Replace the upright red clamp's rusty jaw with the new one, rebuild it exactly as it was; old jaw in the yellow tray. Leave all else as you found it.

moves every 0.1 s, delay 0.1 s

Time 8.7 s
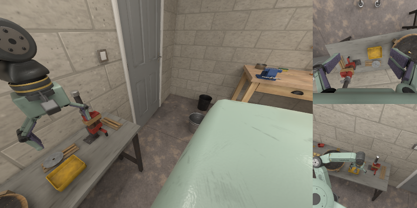C535 R427564306500600500438500421120e406535225

R496499508500502500460
R491498518500505500460
R484497532500509500460
R478496543500512500460
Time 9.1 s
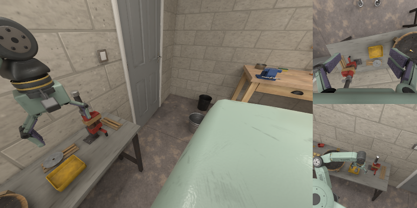C535 R426563310500600500436500423115e406535228

R474494550500514500461
R473494552500515501500
R473494552501515501500e505500550
R473495553501514501500
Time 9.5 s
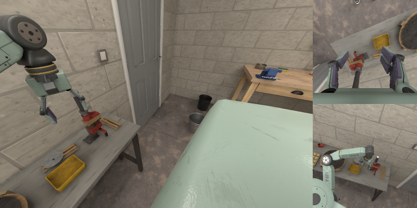C535 R415561332501600499421500439077e406537253

R474495552501513501500
R474497551501511501500
R480499540501507501500
R486500527
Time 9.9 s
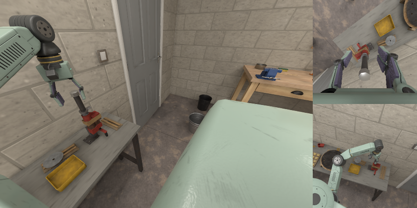C535 R404559353501600499412501453069e412538274

R492500513
R497500505
hold
hold
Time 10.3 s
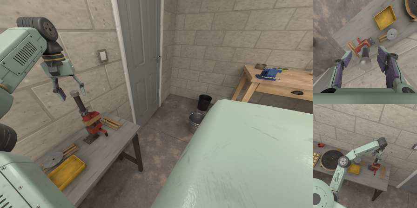C535 R402560358500600500411500454069e414538278

hold
R496500506500500500488
R492500513
R490500517
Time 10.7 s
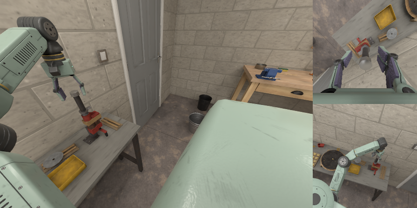C535 R401559359500600500411500454068e415538281

R491501516
R494500510501500501500
hold
hold
